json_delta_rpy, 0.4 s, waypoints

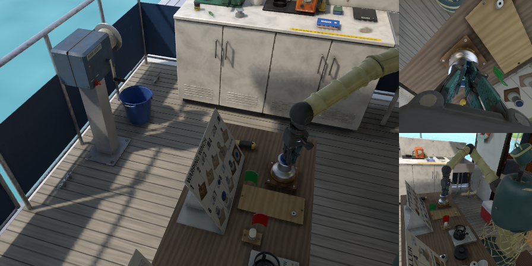R 603 -318 963, 0 1 -100, 82 57 1, 9. Camera 654 686 1960, 24 -70 -68, -95 -32 0

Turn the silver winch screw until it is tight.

{"arm": {"position": {"x": 12.8, "y": 1.1, "z": -0.7}, "rotation": {"roll": 0.0, "pitch": 0.6, "yaw": -51.7}, "grip": 0.00}}
